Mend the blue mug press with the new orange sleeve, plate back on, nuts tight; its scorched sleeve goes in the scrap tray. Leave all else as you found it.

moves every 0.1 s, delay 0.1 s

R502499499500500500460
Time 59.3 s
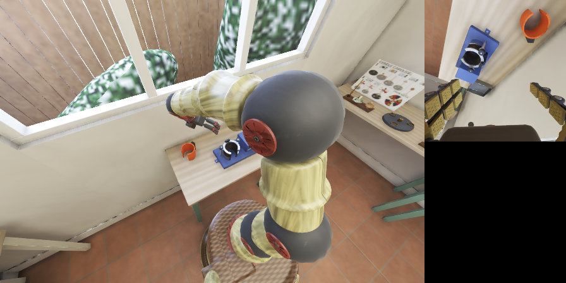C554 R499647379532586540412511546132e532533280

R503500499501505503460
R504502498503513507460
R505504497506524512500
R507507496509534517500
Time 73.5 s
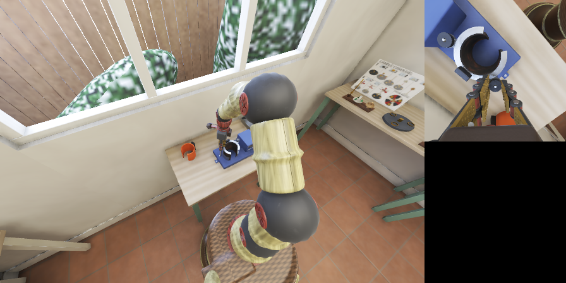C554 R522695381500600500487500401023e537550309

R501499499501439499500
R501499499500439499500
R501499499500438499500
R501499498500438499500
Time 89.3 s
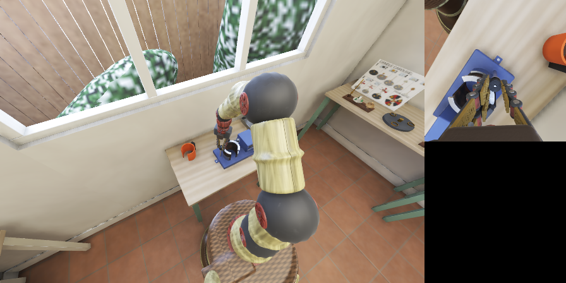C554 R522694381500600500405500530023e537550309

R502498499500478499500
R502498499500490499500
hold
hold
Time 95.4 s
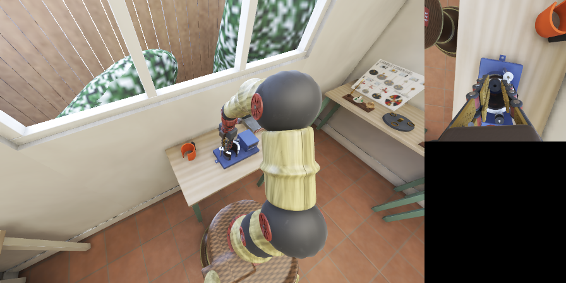C554 R531686371499600500449499586024e543542295

R526511469499552499500
R522520474499552500500
R517530481499552500500
R513538486500552500500
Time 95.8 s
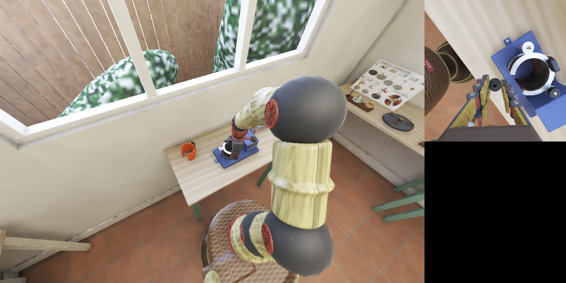C554 R541692360499600500522500598023e545543294

R509545490500552500500
R506548492500552500500
R505546493500551500500
R504540494501548500500
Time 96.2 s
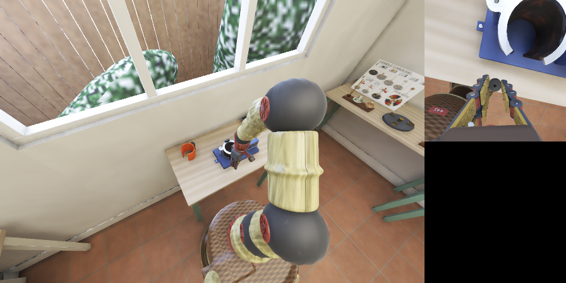C554 R544712355500600499583501556023e546552307

R502529497501541500500
R501519498501532501500
R500512499501519501500
R500508499501507500515
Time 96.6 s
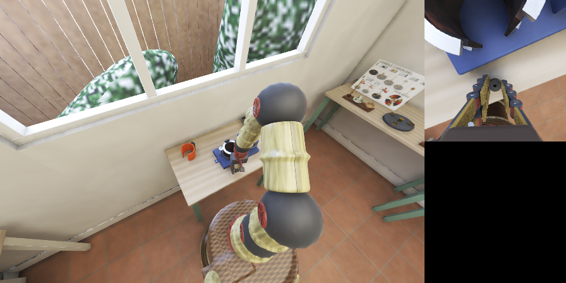C554 R545724354500600500600500504023e546558314

hold
R500500499500500500500
hold
hold
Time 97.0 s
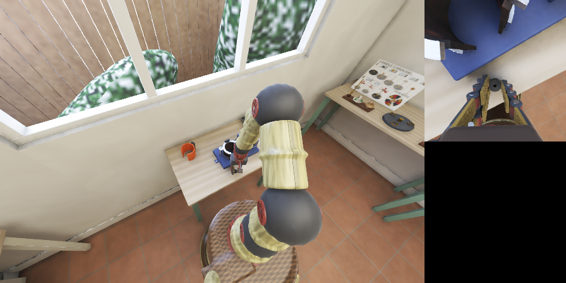C554 R545725354500600500600500502023e546559315

hold
hold
hold
hold
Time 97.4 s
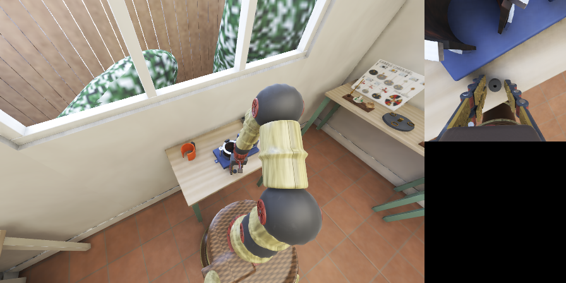C554 R545726354500600500600500501038e546559315

hold
R500491499500509500500
R500482499500519500497
R500469501500531500500
R501460503500541500500
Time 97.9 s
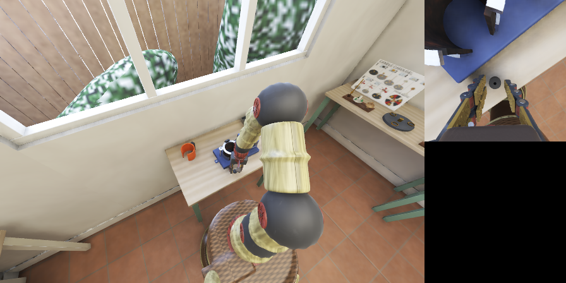C554 R545719354500600500597500476038e546555310

R501453506500546501500
R501451507500548501500
R501451508499548501500
R501453509499548501500
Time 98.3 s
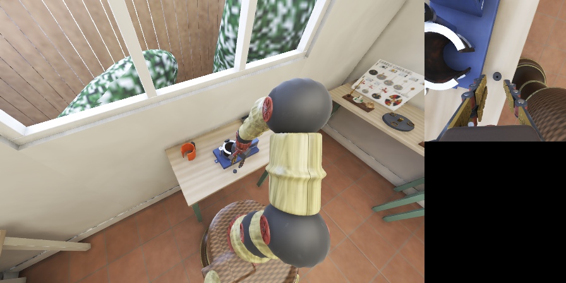C554 R545702357500600501567501425035e546547300

R502457514499548500500
R503464520500548500500
R504474527500548501500
R505482534500549501500
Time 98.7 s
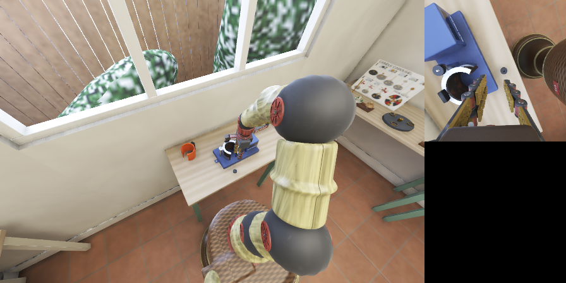C554 R546686364500600501503501400035e546541292

R505491540499549501500
R505496545500548500500
R506498546500547500500
R506497545501546500500
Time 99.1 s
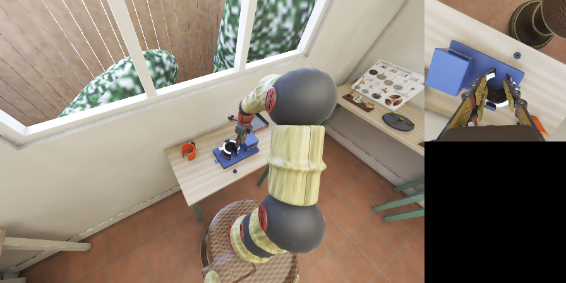C554 R548683382500600499437499422035e547543301

R505499536501540500500
R503501526501533500500
R501503513501526500500
R500505504501520500500
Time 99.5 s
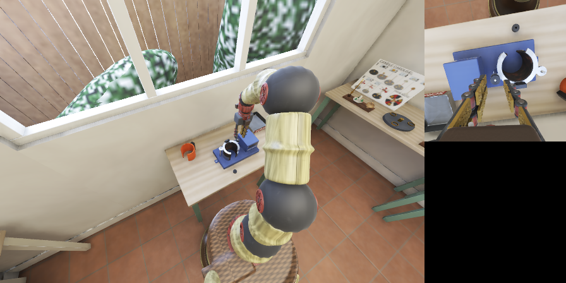C554 R550683396500600499406499467035e548549313

R500503499501511500500
R500501498501504500500
hold
hold
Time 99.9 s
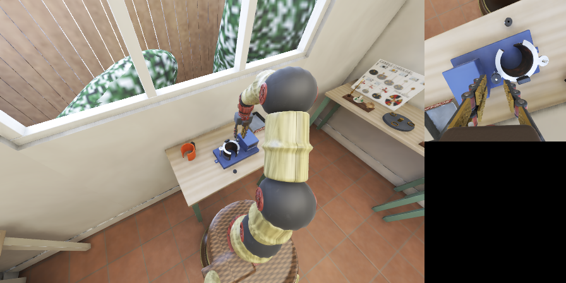C554 R550685396500600500402500481035e548550314

R499498499
hold
R499498499
R498498499
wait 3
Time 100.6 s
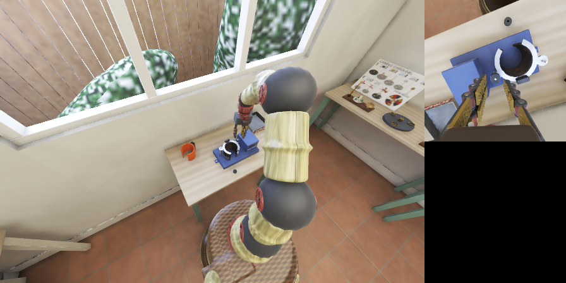C554 R549685397500600500402500480035e548550314

R500505498
R500513498
R499518498
R499518499
R499515499
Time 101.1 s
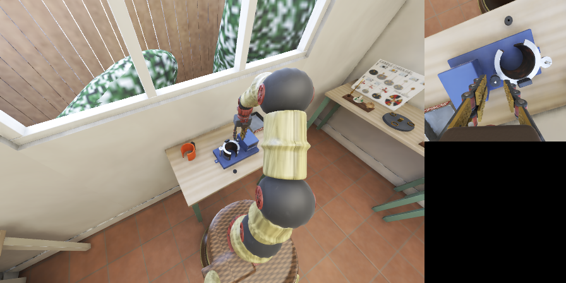C554 R549690396500600500402500480035e548552317

R500511498
hold
R500500498
hold
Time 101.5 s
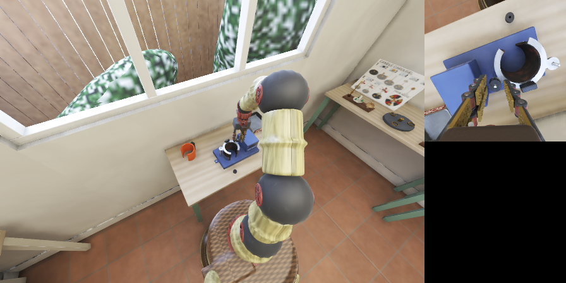C554 R549695396500600500402500480035e548554319

R500498499500500500465
R500498499
hold
R499499498
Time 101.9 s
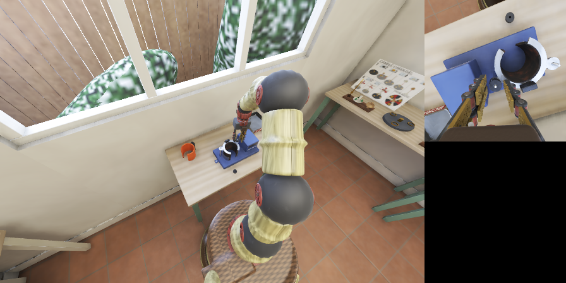C554 R549695396500600500402500480032e548554319

hold
hold
hold
hold
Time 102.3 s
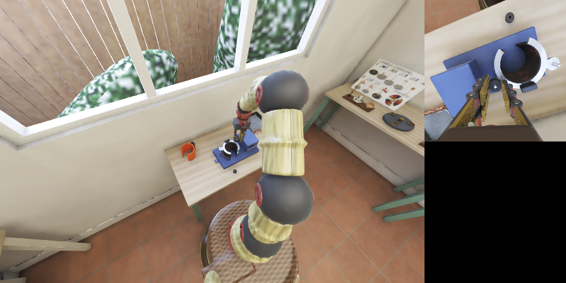C554 R549695396500600500402500480024e548554319

hold
hold
R500498499501475500500
R500498499501450499500
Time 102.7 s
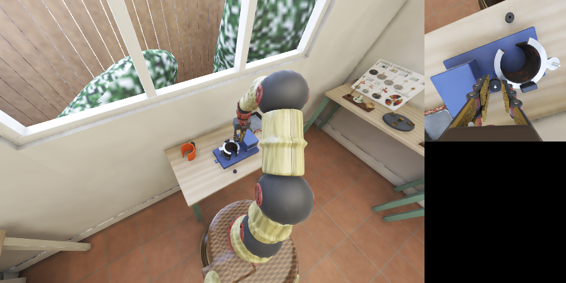C554 R549695396500600500403500477023e548554319

R499498499500439499500
R499498499500438499500
R499498499500438499500
R499498499500439500500
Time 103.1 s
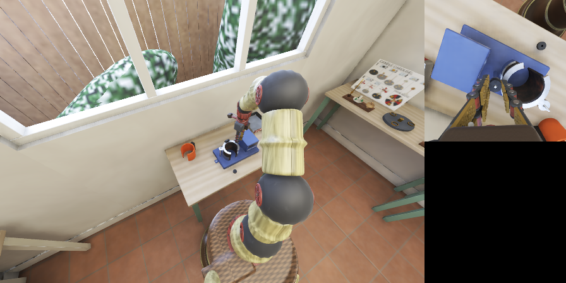C554 R549695396500600500455500411023e548554319

R499498498500439500500
R499498498500438500500
R499498498500438500500
R499498498500438499500
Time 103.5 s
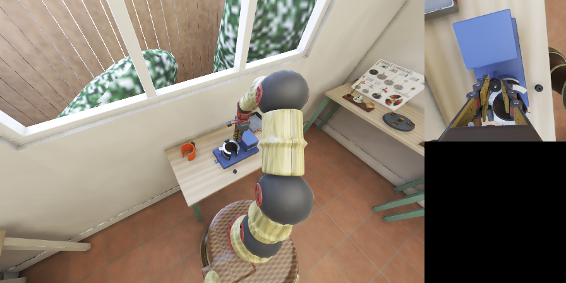C554 R549695396500600500542500409023e548554319

R499498498500439499500
R499498498500439499500
R499498498500438500500
R500498498500438499500
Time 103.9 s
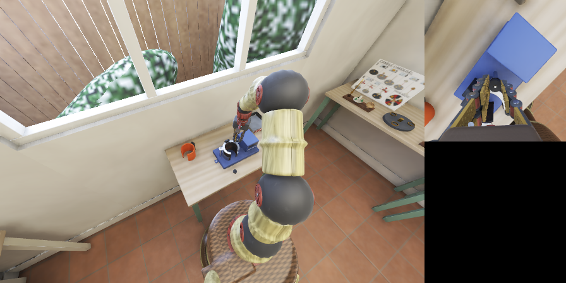C554 R549695396500600500597500476023e548554319

R500498498500438499500
R500498498500439499500
R500498498500439499500
R500498498500438498500
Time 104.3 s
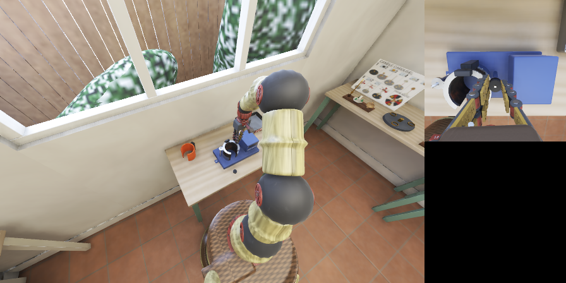C554 R549695396499600500579501561023e548554319

R500498498501438498500
R500498498501438499500
R500498498501439499500
R500498498501439499500
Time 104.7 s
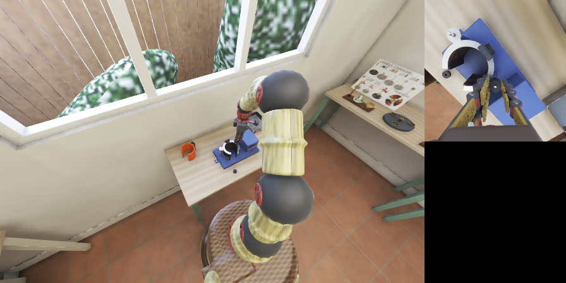C554 R549695396500600500491500600023e548554319

R500498498500438499500
R500498499500439499500
R500498499500444499500
R500498499500450499510
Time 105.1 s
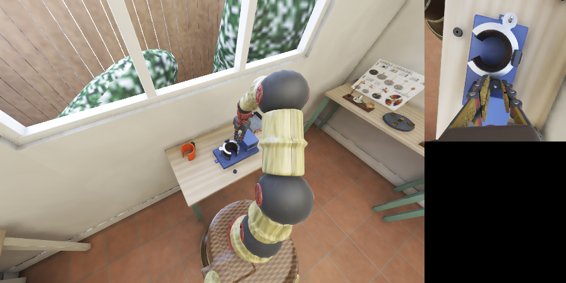C554 R549695396500600500424500565023e548554319

R500498499501464499500
R500498499501478499500
R500498499500490499500
hold
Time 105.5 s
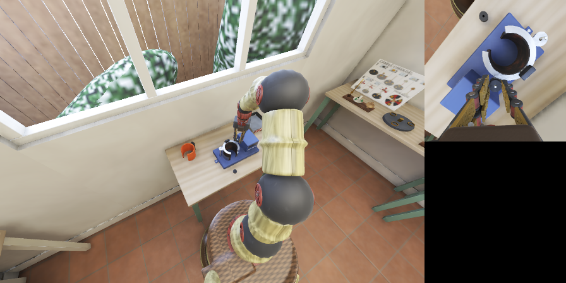C554 R549695396500600500403500524027e548554319

hold
hold
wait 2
R499498498500525500500
R499498499500550501500
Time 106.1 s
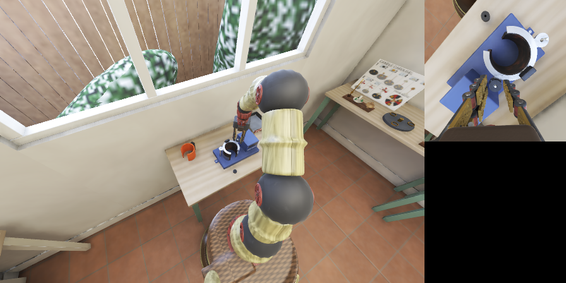C554 R549695396500600500403500523033e548554319

R500499499501561501500
R500499499501561500500
R500498498500561500500
R500498499500562501500
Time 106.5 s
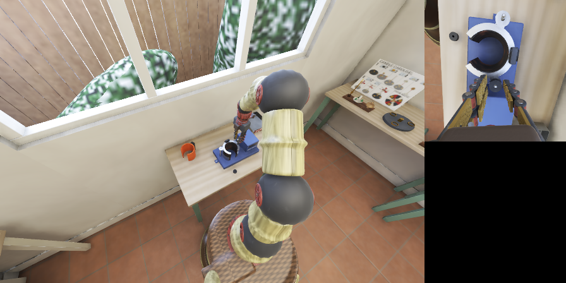C554 R549695396500600500448500586033e548554319

R500498499500562501500
R500498499500562501500
R499498499500561500500
R500499499500561500500
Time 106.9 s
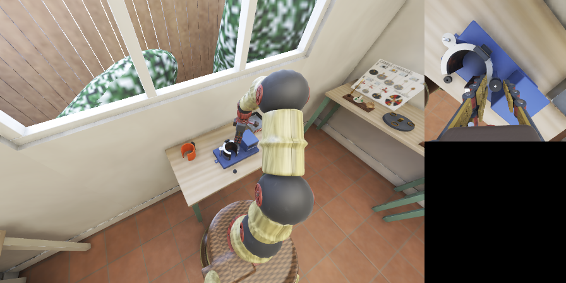C554 R549695396500600500535500594033e548554319

R500499499500561501500
R500498499500562501500
R500498498500562501500
R499498498500561500500
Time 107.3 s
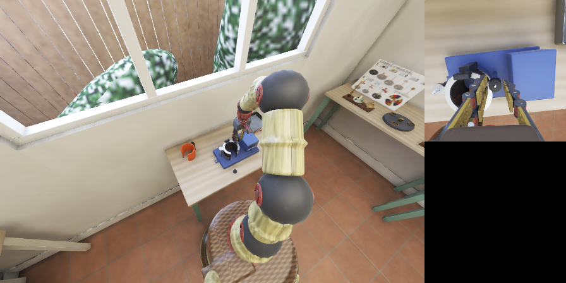C554 R549695396500600500595500531033e548554319

R499498498500561500500
R499498499500562501500
R500498499500562501500
R500499499500561500500
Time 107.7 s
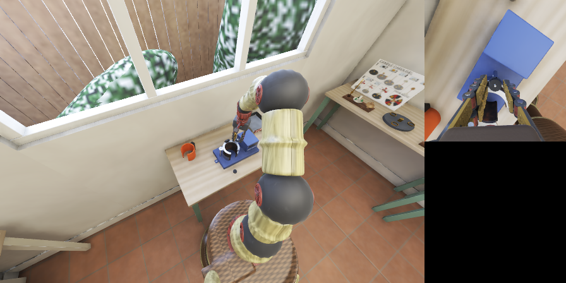C554 R549695396500600500584500445033e548554319

R500499499500561500500
R500498499501562501500
R500498498501562501500
R500498498500561501500
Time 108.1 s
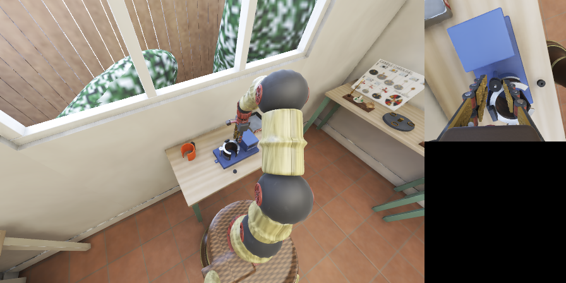C554 R549695396500600500498500400033e548554319

R499498499500561500500
R499498500500561500500
R499499499500557500500
R500499498500550501485
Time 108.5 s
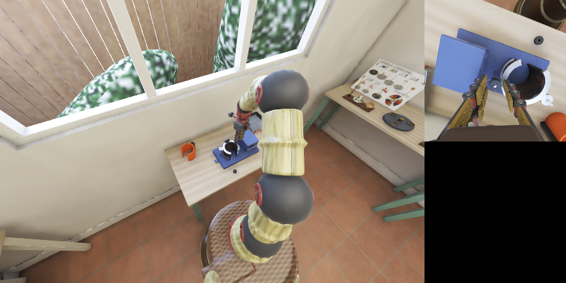C554 R549695396500600500428500430033e548554319

R500498498501535501500
R500498499501521500500
R500498499500510500500
hold
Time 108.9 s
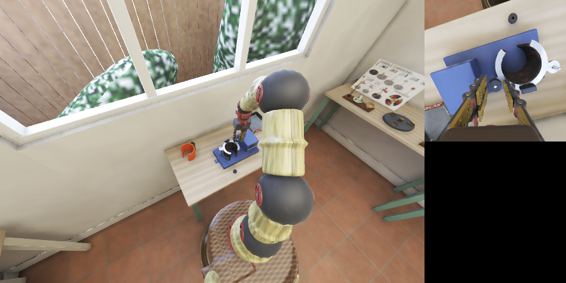C554 R549695396500600500402500479032e548554319

hold
hold
hold
hold
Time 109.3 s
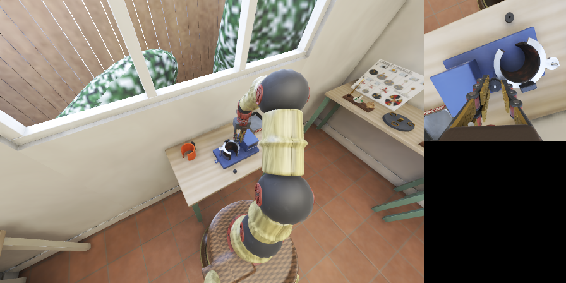C554 R549695396499600500402499480023e548554319

R500498499500475499500
R500498499500450499500
R500498499501439499500
R500498499501439499500
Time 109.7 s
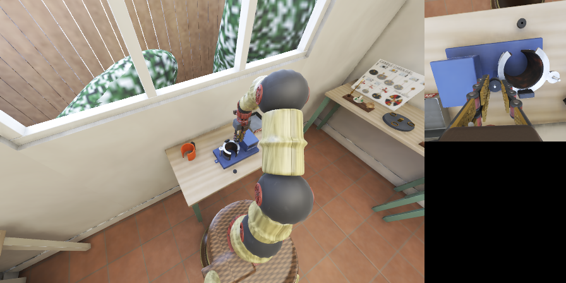C554 R549695396500600500415499448023e548554320

R500498499501438499500
R500498499500438499500
R499498499500438499500
R499498499501439499500
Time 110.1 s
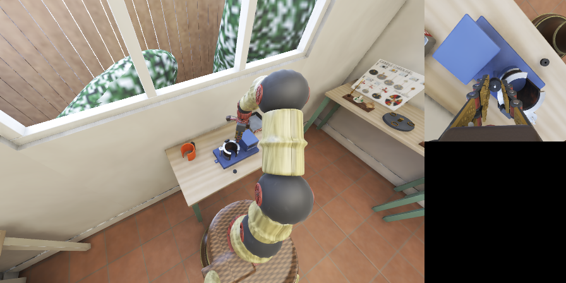C554 R549695396500600500498500400023e548554320

R499498499500439499500
R499498499500438499500
R499498499500438500500
R499498499500439500500
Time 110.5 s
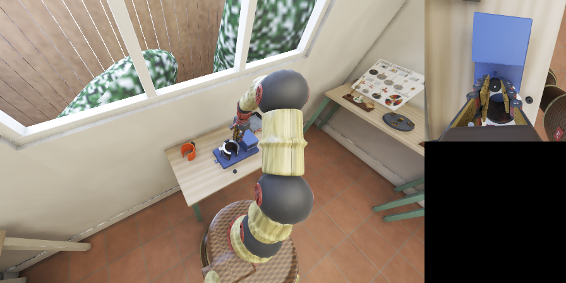C554 R549695396500600500570500428023e547554319

R499498498500439499500
R499498498500438499500
R499498498500438499500
R499498498500439499500
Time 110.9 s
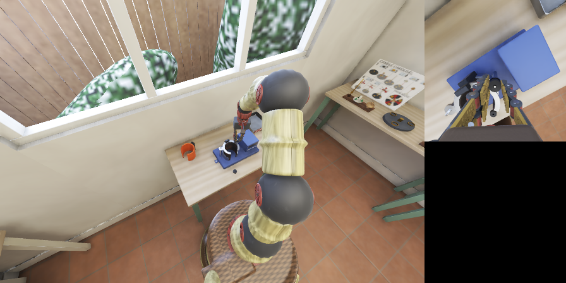C554 R549695396500600500600500510023e548554319

R499498498500439499500
R499498498500438499500
R499498498500438498500
R500498497500438498500
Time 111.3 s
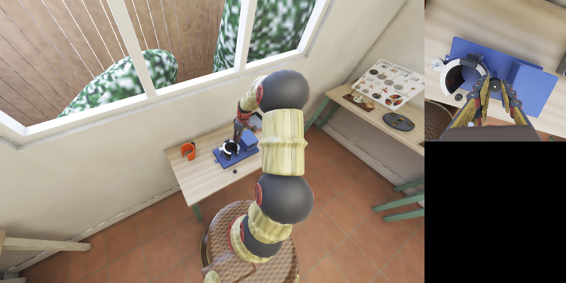C554 R549695396499600500545500589023e548554319

R500498497500438499500
R500498498500439500500
R500498498500439499500
R500498498500439499500
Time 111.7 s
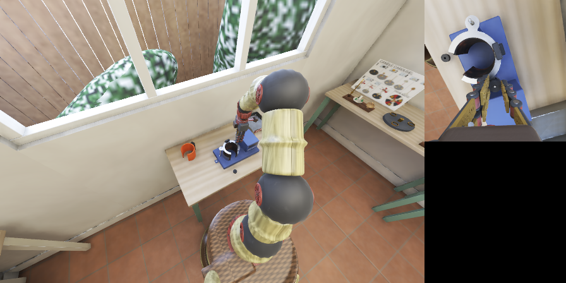C554 R549695396500600500469500595023e548554319

R500498498500443499500
R500498498500450499510
R500498498500465499500
R500498498500479500500
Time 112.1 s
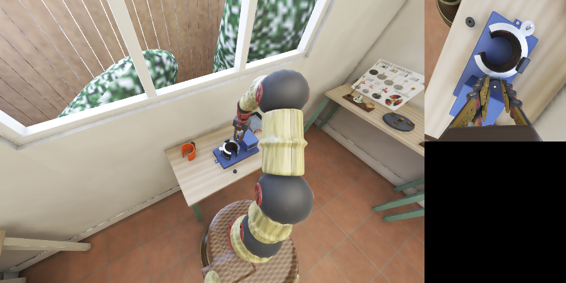C554 R549695396500600500409500542023e548553319

R501498499500490500500
Re498508497
R500498499
hold
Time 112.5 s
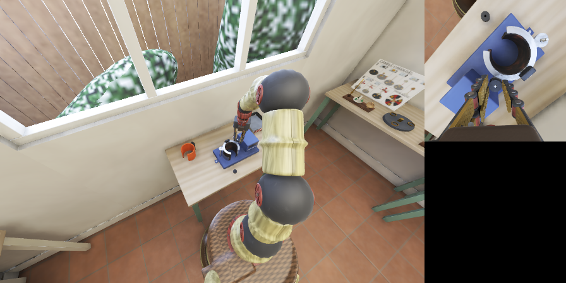C554 R549695396500600500403500523034e548554318

hold
hold
hold
R500498498500525500500
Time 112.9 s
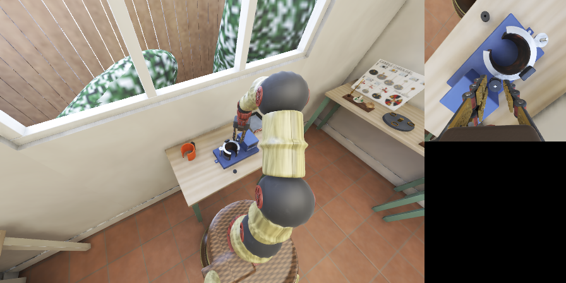C554 R549695396500600500403500523033e548554319

R500498498500550500500
R499498499500561500500
R499498499500561500500
R500499499501561501500
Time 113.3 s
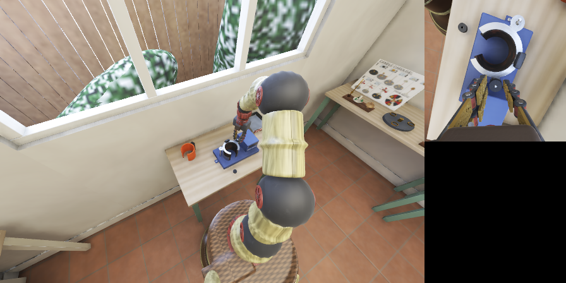C554 R549695396500600500431500572033e548554319

R500499499501562501500
R500498498500562501500
R500498499500561500500
R500498499500561500500
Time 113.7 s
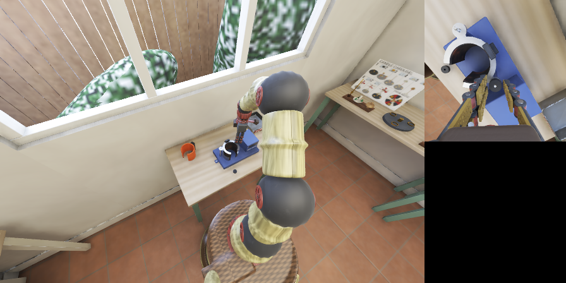C554 R549695396500600500513500599033e548554319

R499498499500562501500
R499498498500562501500
R500499498500561501500
R500499499500561501500
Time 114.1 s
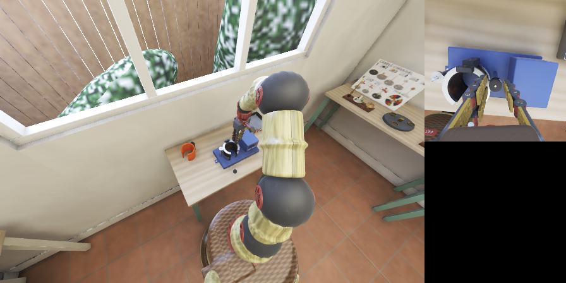C554 R549695396500600500591500541033e548554319

R500498499500562500500
R500498499500562500500
R499498498500561501500
R500499498501561501500
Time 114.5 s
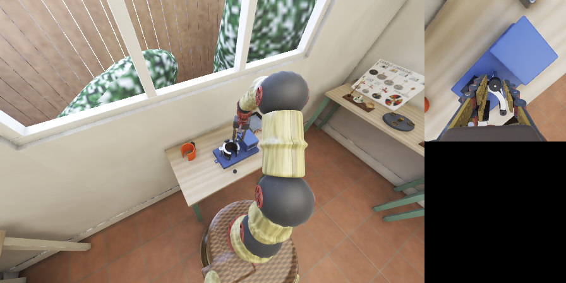C554 R549695396500600500594500465033e548554319

R500498499500562500500
R500498499500562501500
R499498499500561501500
R500499498500561501500
